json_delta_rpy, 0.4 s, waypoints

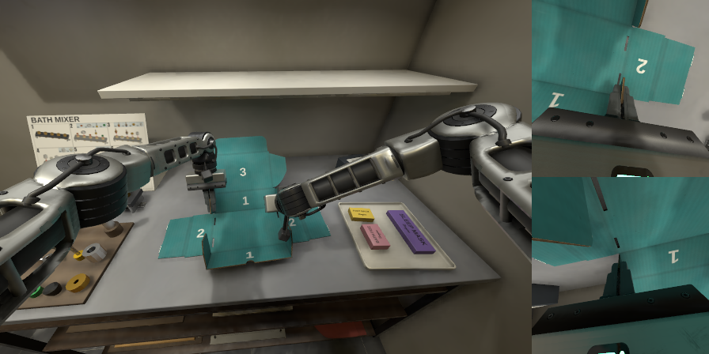R 526 -112 857, 66 0 -75, 0 100 0, 2. L 538 107 858, -33 0 -94, 0 100 0, 2. Base. Head -8 38. Camera 125 -12 1290, 78 -11 -62, -14 -99 0

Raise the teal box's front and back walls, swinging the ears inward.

{"right": {"position": {"x": 0.9, "y": 0.0, "z": 0.0}, "rotation": {"roll": 0.0, "pitch": -0.4, "yaw": 0.0}, "grip": 0.22}, "left": {"position": {"x": -0.3, "y": -0.3, "z": -0.3}, "rotation": {"roll": 0.1, "pitch": 0.1, "yaw": -0.1}, "grip": 0.00}, "base": {"forward": 0.2, "left": -0.1, "turn_left": 0.0}}
